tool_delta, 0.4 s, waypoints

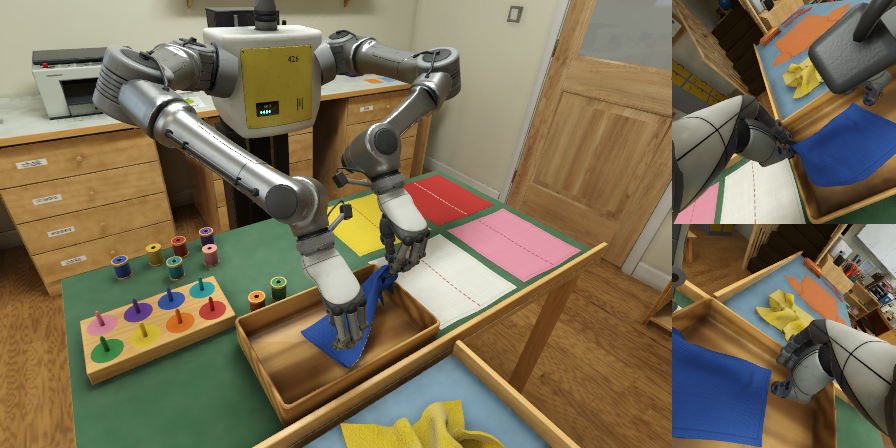R 29 516 462, 0 100 0, 54 0 -84, 29, tips 15 28 135, 25 73 136, 6 74 136, -11 75 131. L 133 475 585, 0 100 0, -57 0 82, 0, tips 17 -44 135, 26 -55 136, 6 -53 136, -11 -52 131. Base. Camera 1360, 2 55 84, 100 -4 0

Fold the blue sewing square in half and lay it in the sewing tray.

R514502521500500500501t500500500i500500500m500500500r500500500 L498495502500500504500t506457475i492525487m499515492r500500500 B500500500
